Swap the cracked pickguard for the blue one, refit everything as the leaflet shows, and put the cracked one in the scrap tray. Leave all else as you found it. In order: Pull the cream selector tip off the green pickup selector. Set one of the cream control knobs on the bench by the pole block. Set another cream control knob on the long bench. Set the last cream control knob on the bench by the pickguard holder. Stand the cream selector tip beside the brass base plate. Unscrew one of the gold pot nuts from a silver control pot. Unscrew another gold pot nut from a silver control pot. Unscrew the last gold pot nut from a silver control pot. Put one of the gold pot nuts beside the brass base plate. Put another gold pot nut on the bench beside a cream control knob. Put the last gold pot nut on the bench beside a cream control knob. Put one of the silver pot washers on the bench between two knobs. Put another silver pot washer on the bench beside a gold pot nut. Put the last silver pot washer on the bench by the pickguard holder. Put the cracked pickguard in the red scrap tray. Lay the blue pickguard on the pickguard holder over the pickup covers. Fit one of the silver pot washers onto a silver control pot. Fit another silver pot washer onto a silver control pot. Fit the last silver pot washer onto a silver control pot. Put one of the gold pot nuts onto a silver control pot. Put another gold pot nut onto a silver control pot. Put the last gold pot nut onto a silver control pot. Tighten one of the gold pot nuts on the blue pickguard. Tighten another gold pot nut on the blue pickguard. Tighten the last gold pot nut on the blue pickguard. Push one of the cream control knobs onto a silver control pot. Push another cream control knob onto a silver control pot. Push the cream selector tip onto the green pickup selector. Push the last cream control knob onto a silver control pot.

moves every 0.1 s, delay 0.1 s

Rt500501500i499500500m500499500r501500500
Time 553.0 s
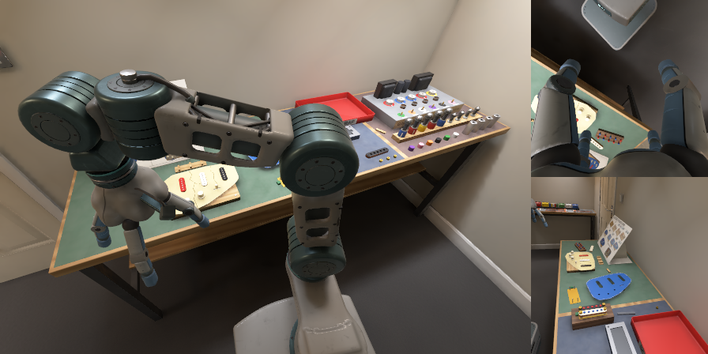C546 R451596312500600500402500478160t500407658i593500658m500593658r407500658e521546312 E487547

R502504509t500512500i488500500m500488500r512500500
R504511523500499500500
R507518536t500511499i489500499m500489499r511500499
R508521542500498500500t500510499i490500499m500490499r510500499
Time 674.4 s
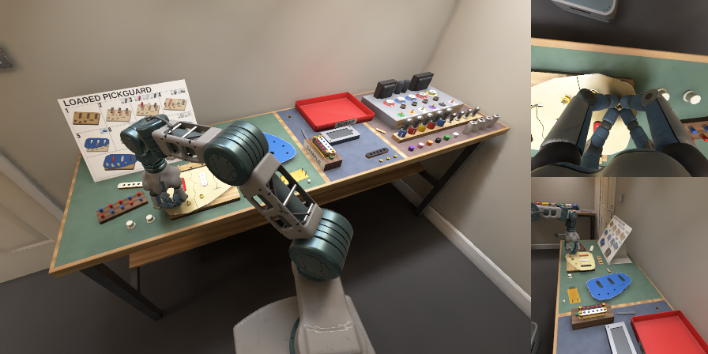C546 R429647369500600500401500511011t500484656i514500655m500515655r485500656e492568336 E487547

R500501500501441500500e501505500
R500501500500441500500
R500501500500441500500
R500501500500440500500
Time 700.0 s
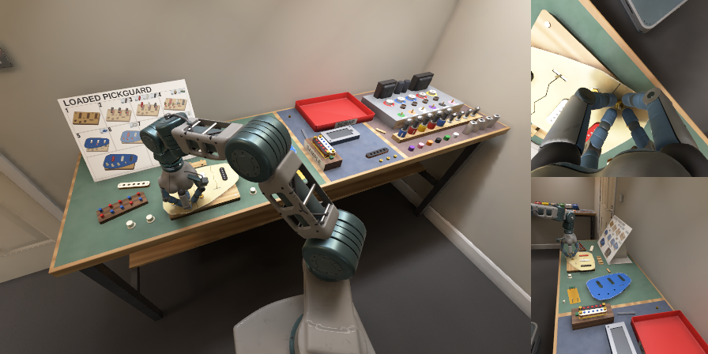C546 R441646369500600500401500485020t500481657i519500657m500520657r481500657e502563335 E487547

R499500500500558500500
R500499500500559500500
R500500500500559500500
R500500500500559501500e501501501
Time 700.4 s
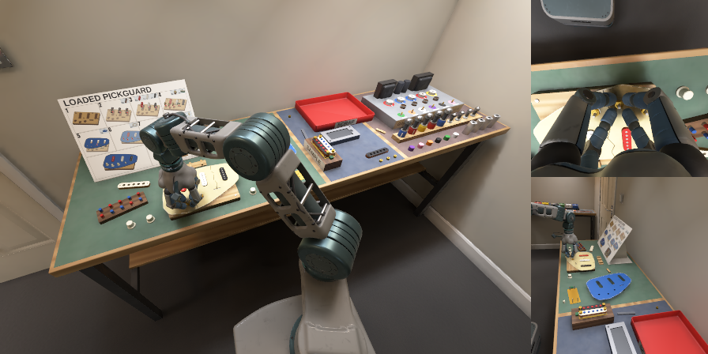C546 R441646369501600500426500567021t500480658i520500657m500520657r481500657e501562334 E487547

R500500500500559501500
R501500500500559500500
R500500500500559500500
R500500500500559500500
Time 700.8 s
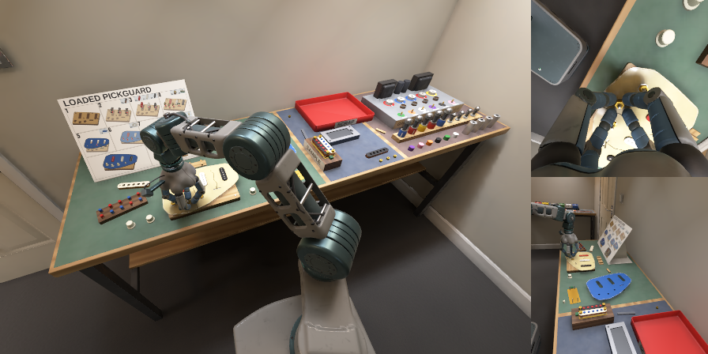C546 R441647369500600500505500600021t500480658i520500657m500520657r481500657e501561334 E487547

R501500500500559500500
R500500500500559500500
R500500500500559500500
R500500500500559500500e500500500
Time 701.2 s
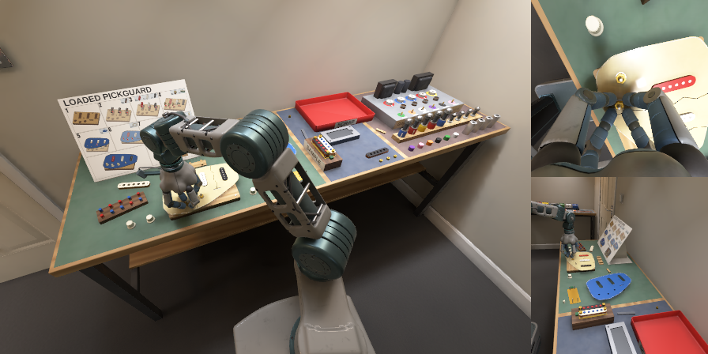C546 R441646369500600500581500559021t500480658i520500657m500520657r481500657e500560334 E487547

R500502500500559500500
R501503500500555500500
R500503500500534500500
R500502500500512500500
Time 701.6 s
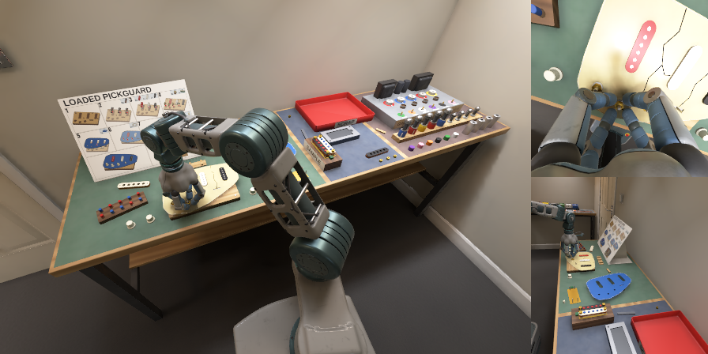C546 R441647369500600500598500482019t500481657i520500657m500520657r481500657e500559334 E487547

Ri500500501
Rm500501501
Rt500504501i496500501m500496501r504500501
Rt500504500i496500500
